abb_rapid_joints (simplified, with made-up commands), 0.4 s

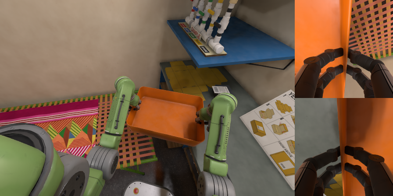R joints 1 -10 51 84 53 -139 -38, 532 -203 933, 27 0 -96, 0 100 0, 0, tips 18 -6 146, 18 7 146, -18 6 146, -18 -7 146. L joints 2 -23 75 64 44 -125 -48, 532 210 933, 27 0 -96, 0 100 0, 0, tips 18 6 146, 18 -6 146, -18 -6 146, -18 7 146. Torso joints 717. Base. Head 14 50. Camera 109 19 1559, 62 15 -77, 24 -97 0
T_ROB_R: MoveAbsJ [0.7,-10.0,50.7,83.7,53.3,-138.9,-37.5], v10, fine, tool0;
T_ROB_R: g_MoveTo 0.0;
T_ROB_R: Set_thumb [18.5,-5.9,145.6];
T_ROB_R: Set_index [18.4,6.8,145.8];
T_ROB_R: Set_middle [-18.4,5.8,145.5];
T_ROB_R: Set_ring [-18.4,-6.9,145.9];
T_ROB_L: MoveAbsJ [1.9,-22.6,75.2,63.6,44.4,-124.7,-48.0], v10, fine, tool0;
T_ROB_L: g_MoveTo 0.0;
T_ROB_L: Set_thumb [18.5,6.3,146.1];
T_ROB_L: Set_index [18.4,-6.3,145.8];
T_ROB_L: Set_middle [-18.4,-5.7,145.6];
T_ROB_L: Set_ring [-18.4,7.0,145.8];
Set_torso [716.5];
Set_base [0.0,0.0,0.0];
Set_head [13.9,49.9];

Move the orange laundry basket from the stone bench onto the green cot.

T_ROB_R: MoveAbsJ [0.7,-10.2,50.9,83.9,53.3,-138.9,-37.5], v400, fine, tool0;
T_ROB_R: Set_thumb [18.4,14.4,133.6];
T_ROB_R: Set_index [18.4,-22.8,126.9];
T_ROB_R: Set_middle [-18.4,-21.6,128.6];
T_ROB_R: Set_ring [-18.4,22.9,127.0];
T_ROB_L: MoveAbsJ [1.8,-22.8,75.4,63.7,44.4,-124.8,-47.7], v400, fine, tool0;
T_ROB_L: g_MoveTo 0.1;
T_ROB_L: Set_thumb [18.4,-14.9,134.0];
T_ROB_L: Set_index [18.4,22.1,127.3];
T_ROB_L: Set_middle [-18.4,22.2,127.6];
T_ROB_L: Set_ring [-18.4,-22.7,126.8];
Set_base [0.0,0.0,13.3];
Set_head [13.8,49.8];
